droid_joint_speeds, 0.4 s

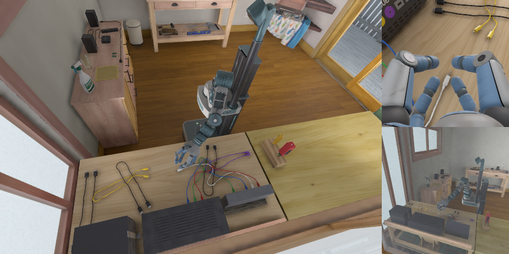R joints -80 16 25 115 24 -2 160, 437 565 107, 64 38 -67, -5 -85 -53, 36, tips 0 -28 157, 27 0 157, 0 27 157, -28 0 157. Torso joints 557. Base. Camera 538 965 1083, -19 -54 -82, -97 23 7

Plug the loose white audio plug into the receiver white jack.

[0.01, 0.00, 0.01, -0.01, -0.01, 0.00, -0.01, 0.77, 0.000, 0.000, 0.000, 0.000, 0.000, 0.000, 0.000, 0.000, 0.000, 0.000, 0.000, 0.000, 0.000, -0.165, 0.001, -0.022]
